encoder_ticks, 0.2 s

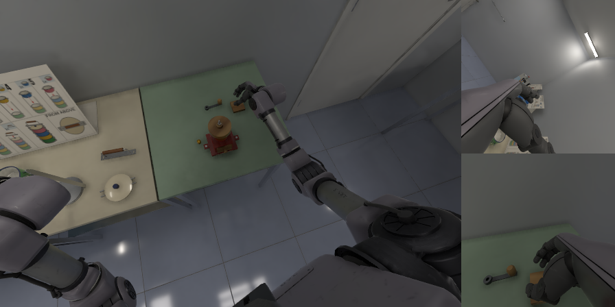R joints 21 15 81 22 -54 49, 647 -342 67, 33 56 -76, 79 -61 -10, 39, tips 15 20 124, 23 74 126, 5 74 125, -11 40 66, -27 38 60. L joints 25 16 128 138 79 -55, 586 379 452, 97 21 9, 20 -98 9, 96, tips 15 12 123, 26 -105 124, 5 -106 125, -16 -106 122, -40 -102 103. Torso joints 517. Base. Camera 207 -30 754, 31 -19 -93, -54 -84 0
2282,2220,2970,2301,1431,2605,39,15,20,124,23,74,126,5,74,125,-11,40,66,-27,38,60,2334,2228,3505,3621,2945,1422,96,15,12,123,26,-105,124,5,-106,125,-16,-106,122,-40,-102,103,517,0,0,2048

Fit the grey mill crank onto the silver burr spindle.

2338,2200,2883,2376,1503,2477,40,15,19,124,23,74,126,5,74,125,-11,40,66,-27,38,60,2333,2230,3506,3623,2946,1422,96,15,12,123,26,-105,124,5,-106,125,-16,-106,122,-40,-102,103,517,0,0,2048
